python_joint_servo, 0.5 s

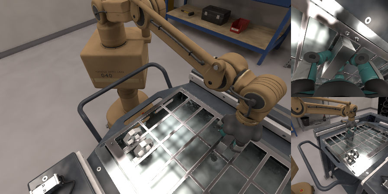R joints -43 77 103 0 86 -2, 614 545 944, 5 4 -100, 70 71 7, 25, tips 0 -31 119, 16 9 115, -16 9 115. Torso joints 161. Camera 866 305 1446, -64 -12 -76, -10 99 -7
arm.servo_j([-0.751, 1.351, 1.792, -0.002, 1.503, -0.042])
arm.gripper.move(0.025)
arm.move_thumb(0.000, -0.031, 0.119)
arm.move_index(0.016, 0.009, 0.115)
arm.move_middle(-0.016, 0.009, 0.115)
torso.move(0.161)

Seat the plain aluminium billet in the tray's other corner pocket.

arm.servo_j([-0.750, 1.324, 1.773, -0.002, 1.501, -0.043])
arm.gripper.move(0.010)
arm.move_thumb(0.000, -0.005, 0.099)
arm.move_index(0.006, -0.004, 0.103)
arm.move_middle(-0.006, -0.004, 0.103)
